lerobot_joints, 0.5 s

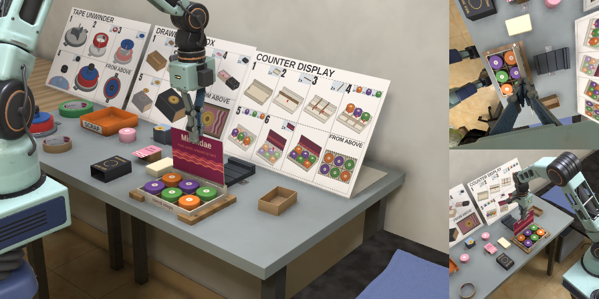R joints -24 32 -29 103 17 49 76, 520 6 152, 1 -5 -100, 100 5 0, 1. Torso joints 372. Base. Camera -462 -1049 739, 66 64 -40, 70 -71 0
{"j1.pos": -24.2, "j2.pos": 32.5, "j3.pos": -28.6, "j4.pos": 103.0, "j5.pos": 16.5, "j6.pos": 48.6, "j7.pos": 75.6, "grip.pos": 1, "t1.pos": 372.2, "forward.pos": 0.0, "left.pos": 0.0, "turn_left.pos": 0.0}

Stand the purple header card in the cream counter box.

{"j1.pos": -21.6, "j2.pos": 33.0, "j3.pos": -27.2, "j4.pos": 102.3, "j5.pos": 18.7, "j6.pos": 48.8, "j7.pos": 72.9, "grip.pos": 0, "t1.pos": 372.2, "forward.pos": -0.2, "left.pos": 0.0, "turn_left.pos": 0.0}
